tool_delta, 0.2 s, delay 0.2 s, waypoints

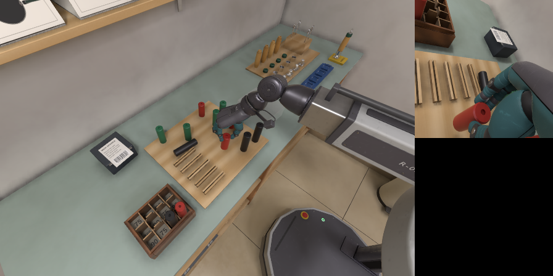R 65 544 400, -1 100 1, -100 -1 -5, 22, tips 15 28 122, 24 65 123, 6 65 123, -8 29 71, -17 30 62. Base. Camera 1538, 0 81 59, 100 0 0

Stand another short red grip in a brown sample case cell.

R521517452501501500485t502514496i499493498m500493497r500499496l501500497 B500500500
